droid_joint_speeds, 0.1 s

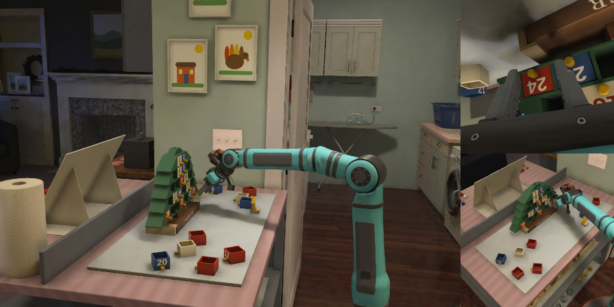R joints 15 0 97 6 41 -8, 787 -180 99, 67 -11 -73, 17 99 1, 42. Base. Camera 71 1576 638, 31 -93 -19, -95 -32 2

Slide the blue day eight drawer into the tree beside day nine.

[0.08, 0.20, -0.29, -1.06, 0.53, 1.78, 0.58, 0.000, 0.000, 0.00]
